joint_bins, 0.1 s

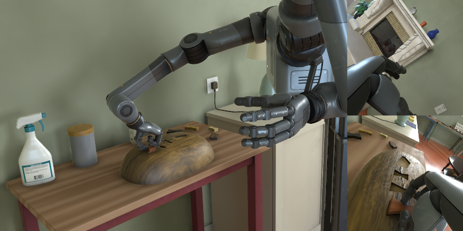R joints 77 21 -101 40 -82 99 6, 552 -136 94, 12 -15 -98, -86 -51 -2, 2, tips 18 31 108, 25 56 109, 6 45 64, -14 42 57. L joints 165 72 86 142 -56 -101 -75, 236 511 421, 100 5 3, 5 -100 7, 96, tips 17 13 122, 29 -106 123, 6 -107 125, -18 -107 121. Torso joints 712. Base. Camera 272 1251 649, 12 -95 -29, -99 -11 -7

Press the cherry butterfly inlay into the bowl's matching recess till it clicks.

128 127 128 126 128 128 127 2 128 128 128 128 128 128 128 128 128 128 128 128 128 128 128 128 128 128 128 255 128 128 128 128 128 128 128 128 128 128 128 128 128 128 128 128
